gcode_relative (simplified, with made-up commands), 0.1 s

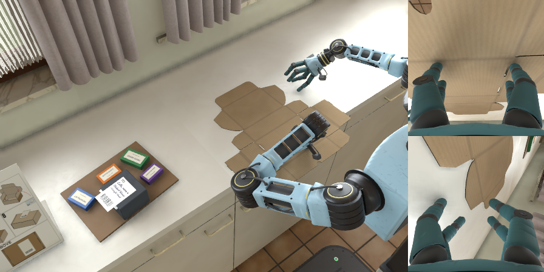R 669 -201 62, 38 69 -61, 19 59 78, 73, tips 19 -59 133, 19 30 131, -19 30 131, -19 -29 131. L 410 43 23, 33 0 -94, 3 100 1, 112, tips 18 66 131, 19 -66 131, -19 -66 131, -19 66 131. Base. Camera -144 752 1119, 56 -34 -76, -57 -82 -5

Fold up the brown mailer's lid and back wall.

T1 G91 G1 X2.4 Y-1.3 Z-1.0 A0.6 B0.2 C-0.6 S11.4
T1 M100 (thumb) 0.0 14.3 -1.4
T1 M100 (index) 0.0 -14.7 -9.5
T1 M100 (middle) 0.0 -14.7 -9.5
T1 M100 (ring) 0.0 14.6 -9.5
T2 G91 G1 X0.7 Y-0.2 Z-3.3
